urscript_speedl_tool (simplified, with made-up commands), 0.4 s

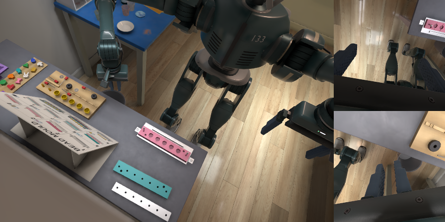R -131 677 480, 0 100 0, -100 0 -8, 19. L 363 414 168, 0 100 -1, -87 0 50, 110. Base. Camera 773, 11 86 49, 99 -13 0

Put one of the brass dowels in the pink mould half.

right: speedl(in_tool([-0.174, 0.159, 0.001, 0.00, 0.00, 0.77]), a=5)
right: rq_move(212)
left: speedl(in_tool([0.000, 0.000, 0.000, 0.00, 0.00, 0.00]), a=5)
left: rq_move(0)
set_base([0.000, 0.000, 0.000])
